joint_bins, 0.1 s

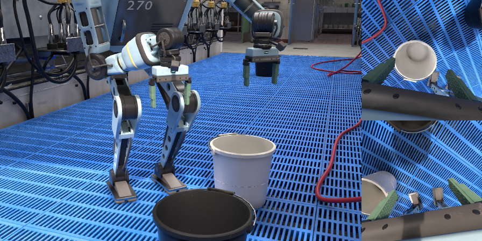R joints 39 -6 -37 113 -7 -115 34, 364 -33 466, 0 0 -100, 0 -100 0, 110. L joints 40 54 -21 131 49 -98 44, 371 319 514, 0 0 -100, 0 -100 0, 110. Torso joints 168. Camera 1604 -559 761, -88 40 -26, 41 91 0

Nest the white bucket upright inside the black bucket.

128 128 128 128 128 128 128 255 128 128 128 128 128 128 128 255 128
